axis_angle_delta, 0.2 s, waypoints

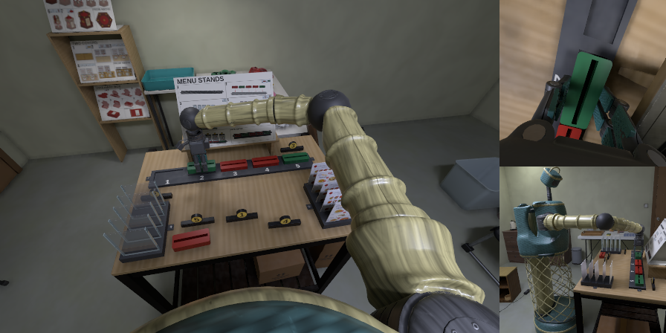R 848 -44 26, 0 0 -100, 99 -16 0, 49. Base. Head -19 44. Camera 128 -27 672, 68 -23 -69, -32 -95 0

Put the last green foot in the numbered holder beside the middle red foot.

position: -0.1 0.3 -0.6; rotation: -0.52 -0.85 0.09 6.1; gripper: 3.6
base: 0.0 0.0 0.0
